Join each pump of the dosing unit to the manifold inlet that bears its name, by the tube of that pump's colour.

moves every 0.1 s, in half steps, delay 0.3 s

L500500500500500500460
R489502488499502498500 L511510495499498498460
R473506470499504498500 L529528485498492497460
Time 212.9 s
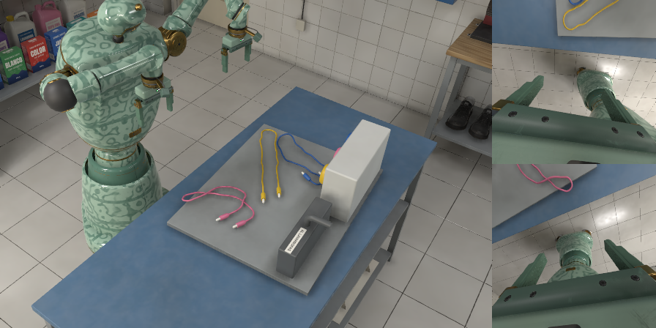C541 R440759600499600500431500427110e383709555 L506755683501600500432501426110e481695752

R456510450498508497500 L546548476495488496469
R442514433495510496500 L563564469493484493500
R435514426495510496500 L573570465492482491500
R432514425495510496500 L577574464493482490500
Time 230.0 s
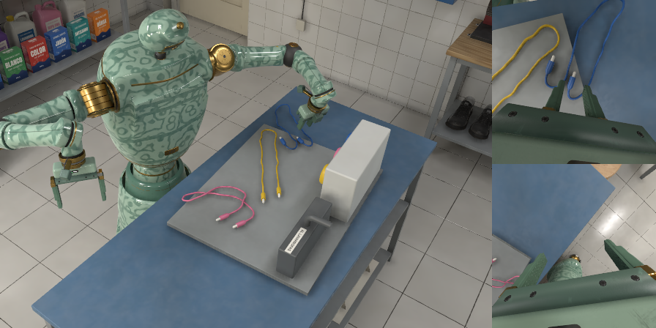C541 R397773513505598481404500473110e331742552 L573804657482593532587500549035e559755707

hold
L501516499506502503490
L503534494510504504500e510514473
L506550491514504506500e511518466
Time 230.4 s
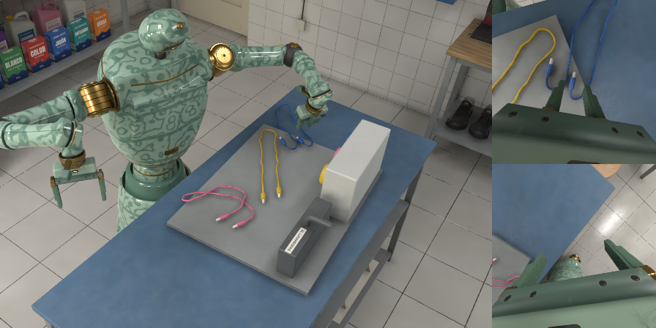C541 R397774513505598481404500473110e331742552 L572804656484593534591500542035e559755706

L506558491514504506500e511520460
L503556494510504504500e506520472
L501546499
L500534500
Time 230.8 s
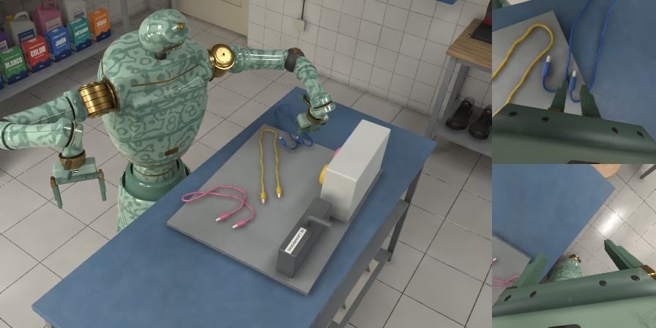C541 R397774513505598481404500473110e331742552 L573812655481589542591500540025e560757702

L499524501
L496512507
L493504513
L493504516
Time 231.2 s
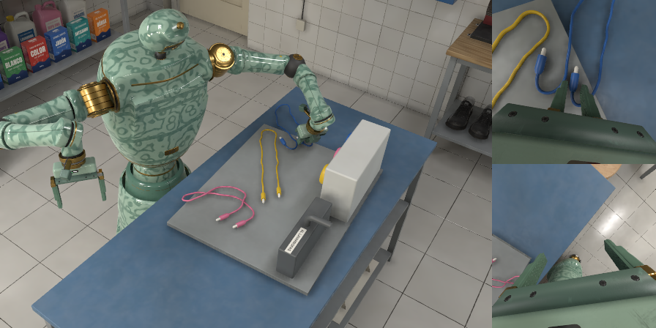C541 R397773513505598481404500473110e331742552 L573822655481587545592500539025e561762697

L493504516
L496504513
L496504510501502501476
L497504509
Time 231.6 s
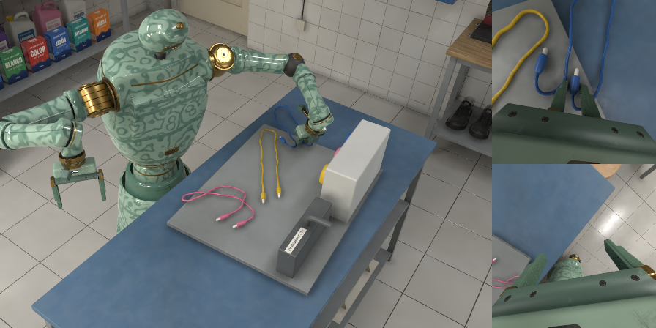C541 R397774513505598481404500473110e331742552 L573823656481588544592500539025e560762699

hold
hold
hold
hold
L499502507501500499500
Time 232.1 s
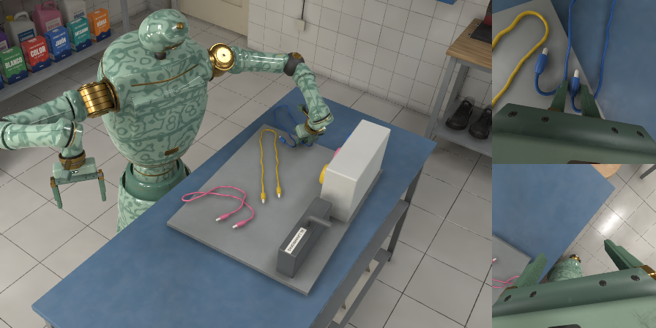C541 R397774513505598481404500473110e331742552 L572823657481588544592501539025e560761700

L499502504
hold
hold
L501476499
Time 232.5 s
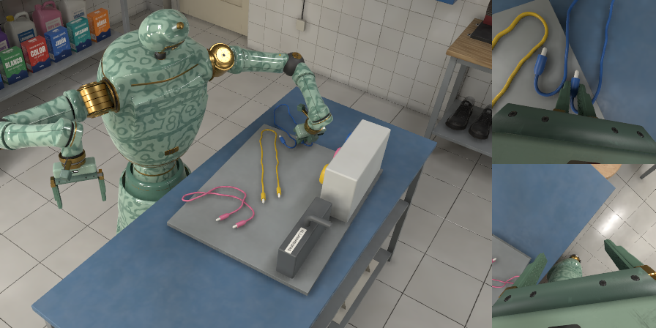C541 R397774513505598481404500473110e331742552 L572823657481588545592500539014e560761700

L503448494500496500500
L497432489500484500500
L490434484501474501500
L484454485501466501500
L482476487501462501500
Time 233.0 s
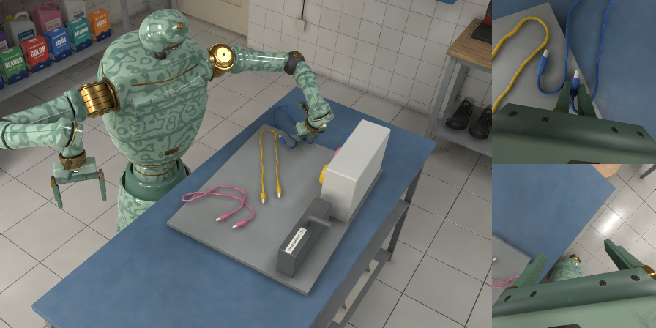C541 R398773513505598481404500473110e331742552 L573818657481588544592500540014e561759700

L480492492501460501500
L482498493501460501500
L480500494501462501500
L479500493501462501500
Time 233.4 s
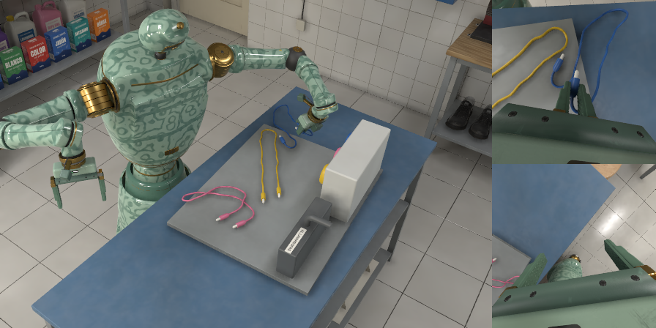C541 R397774513505598481404500473110e331742552 L570808653471587539580500560014e561755700

L479500493500462503500
L480500492500460503500
L480500492501460501500
L479500493501462501500
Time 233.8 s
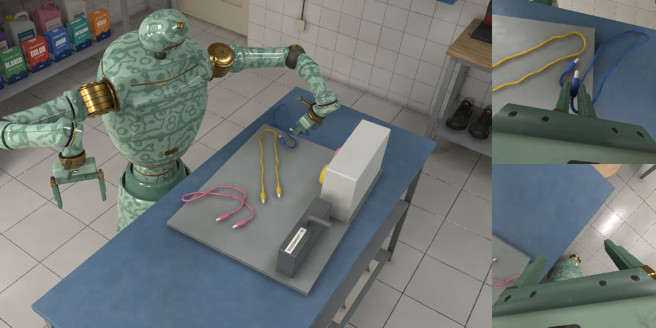C541 R397773513505598481404500473110e331742552 L566808652460587530559500581014e561754702

L479498493499462501500
L479498493499460501500
L480500494500460503500
L479500493500462503500
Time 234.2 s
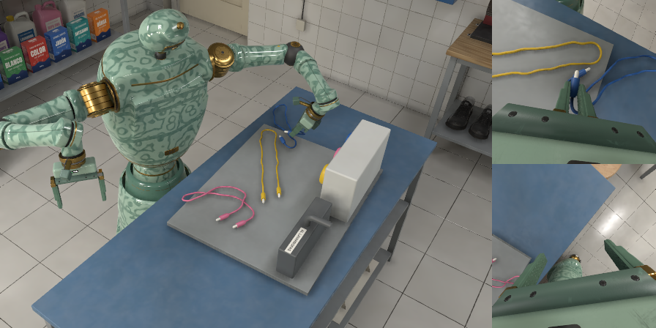C541 R397774513505598481404500473110e331742552 L561808650452586517533499594014e559752706

L479500493501462501500
L480500492501460501500
L479500493499460501500
L479498493499462501500
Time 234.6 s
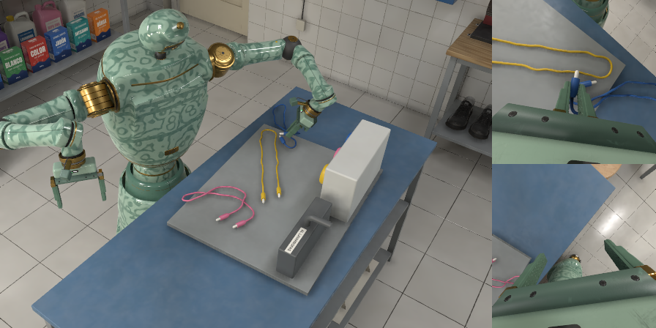C541 R397773513505598481404500473110e331742552 L557808648448586503505500600014e557749712

L479498493499462501500
L482498493500462503500
L484500493500460503500
L484500493499460501500e478484528
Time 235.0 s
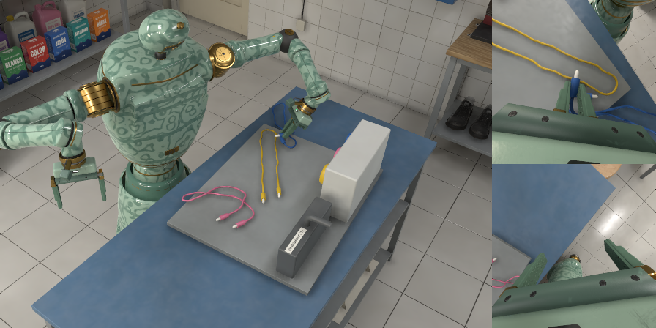C541 R397773513505598481404500473110e331742552 L552808646450585486473500596014e552743719

L490500493499462501500
L496498493499462501500
L501500493500462503500
L506500491499462501500
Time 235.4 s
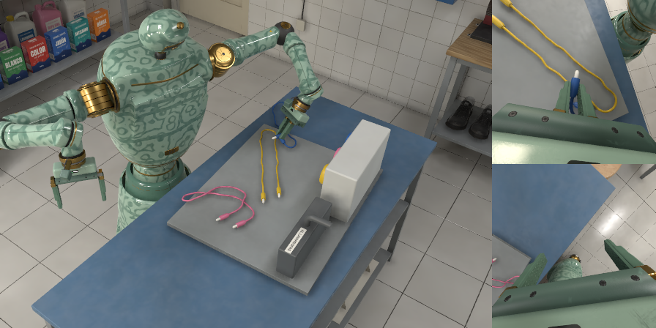C541 R397773513505598481404500473110e331742552 L549809644455585471446500584014e548740725

L511498491499460501500
L518498493499460501500
L521500493499462501500
L527500493500462500500
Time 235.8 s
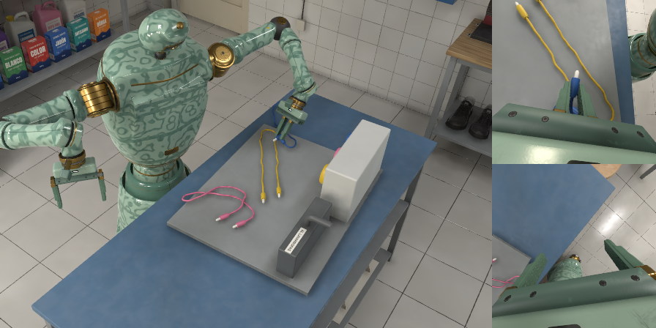C541 R397774513505598481404500473110e331742552 L549809643463584460427500568014e545737727

L531500491500460500500
L532500493499460501500
L532500493497462500500
L532500493499462499500
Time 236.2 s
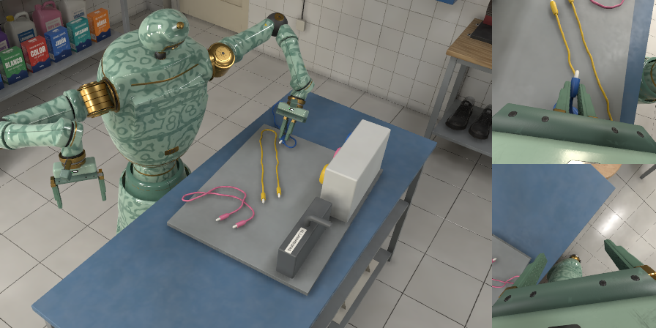C541 R397773513505598481404500473110e331742552 L554809641476584451410500544014e543734730

L532498490500460500500
L534498491499460501500
L532500493499462501500
L532500493499462499500
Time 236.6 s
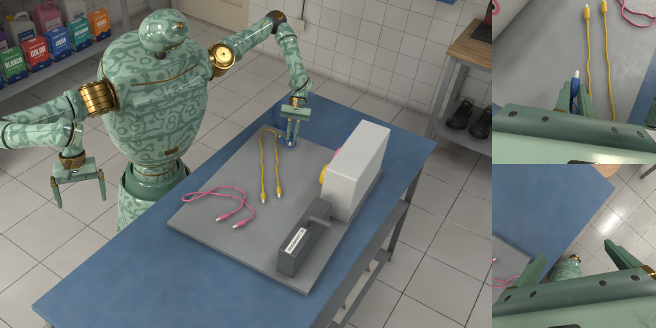C541 R397773513505598481404500473110e331742552 L561809640491583445401500517014e542732730

L532500493499460499500e506504494
L534500491499460501500
L534500491499460501500
L534500494500460500500
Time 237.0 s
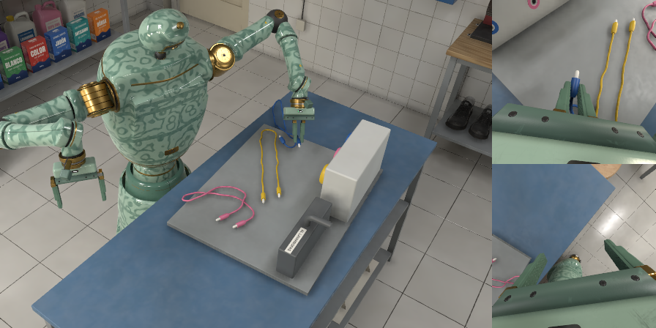C541 R397773513505598481404500473110e331742552 L569809638507583444401500488014e543731729

L532498493499460499500
L534498491499460499500
L534500491499460499500
L535500493500460500500
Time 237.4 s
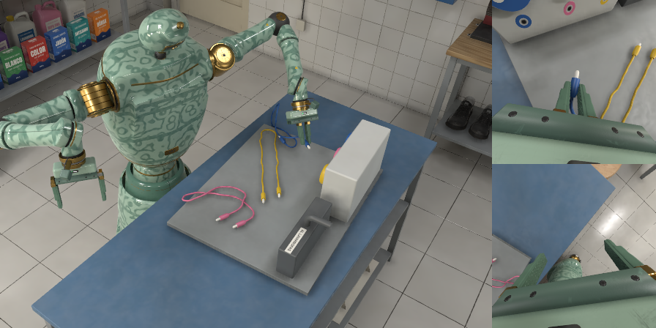C541 R397774513505598481404500473110e331742552 L576809636523582448408500460014e545733727

L535500493500460500500
L534500491499460499500
L540502488499460499500
L547504484499464499500
